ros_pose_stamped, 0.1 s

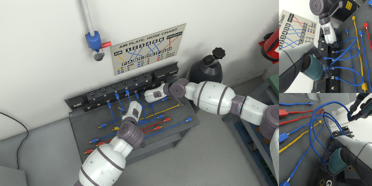R 819 -111 827, 58 7 -81, -5 100 5, 0, tips 22 43 153, 25 72 155, 9 56 79. L 721 57 960, 49 33 -81, -62 78 -5, 1, tips 22 -43 153, 24 -74 155, 9 -56 78. Base. Camera 348 153 2059, 36 -17 -92, -37 -93 2
right_pose: {position: {x: 0.8195, y: -0.1112, z: 0.8274}, orientation: {x: -0.015, y: 0.952, z: 0.031, w: 0.304}}
right_gripper: {position: 0.0002}
right_thumb: {thumb_x: 0.0219, thumb_y: 0.0431, thumb_z: 0.1526}
right_index: {index_x: 0.0250, index_y: 0.0719, index_z: 0.1550}
right_middle: {middle_x: 0.0090, middle_y: 0.0555, middle_z: 0.0789}
left_pose: {position: {x: 0.7212, y: 0.0573, z: 0.9596}, orientation: {x: -0.320, y: 0.895, z: 0.077, w: 0.300}}
left_gripper: {position: 0.0012}
left_thumb: {thumb_x: 0.0223, thumb_y: -0.0433, thumb_z: 0.1531}
left_index: {index_x: 0.0244, index_y: -0.0737, index_z: 0.1548}
left_middle: {middle_x: 0.0090, middle_y: -0.0560, middle_z: 0.0781}
base: {forward: 0.0000, left: 0.0000, turn_left: 0.000}

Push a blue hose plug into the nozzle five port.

right_pose: {position: {x: 0.8270, y: -0.1122, z: 0.8263}, orientation: {x: -0.013, y: 0.951, z: 0.029, w: 0.308}}
right_thumb: {thumb_x: 0.0254, thumb_y: 0.0788, thumb_z: 0.1367}
right_index: {index_x: 0.0314, index_y: 0.0354, index_z: 0.1364}
right_middle: {middle_x: 0.0090, middle_y: 0.0555, middle_z: 0.0790}
left_pose: {position: {x: 0.7232, y: 0.0573, z: 0.9580}, orientation: {x: -0.320, y: 0.896, z: 0.077, w: 0.299}}
left_gripper: {position: 0.0000}
left_thumb: {thumb_x: 0.0248, thumb_y: -0.0602, thumb_z: 0.1479}
left_index: {index_x: 0.0269, index_y: -0.0569, index_z: 0.1489}
left_middle: {middle_x: 0.0090, middle_y: -0.0560, middle_z: 0.0782}
base: {forward: 0.0001, left: -0.0001, turn_left: 0.000}
